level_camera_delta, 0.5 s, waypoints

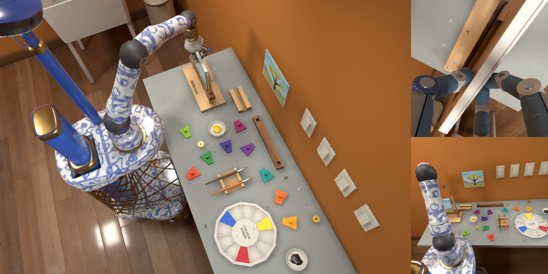R -137 1239 1009, 7 100 3, -93 7 -37, 11, tips 0 -17 147, 8 9 144, -8 9 144. Base. Camera 2285, -7 90 43, 100 8 0

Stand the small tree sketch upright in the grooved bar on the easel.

R500500499500500500514t500491500i510504501m490504501 B500500500
